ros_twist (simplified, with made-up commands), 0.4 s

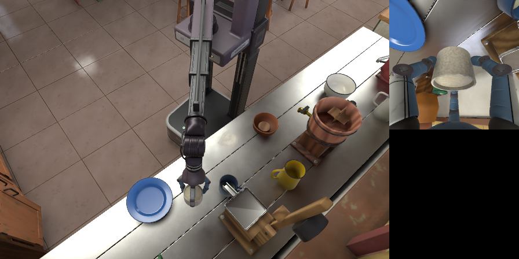R 740 547 178, 29 23 -93, -17 97 19, 73, tips 0 -45 146, 39 22 147, -38 22 146. Camera 981 781 1186, -39 -36 -84, -67 75 -1

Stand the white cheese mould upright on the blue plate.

twist: {linear: {x: 0.119, y: -0.187, z: 0.003}, angular: {x: -0.01, y: -0.01, z: -0.24}}
gripper: {position: 0.058}
thumb: {thumb_x: 0.000, thumb_y: 0.000, thumb_z: 0.000}
index: {index_x: 0.000, index_y: 0.000, index_z: 0.000}
middle: {middle_x: 0.000, middle_y: 0.000, middle_z: 0.000}
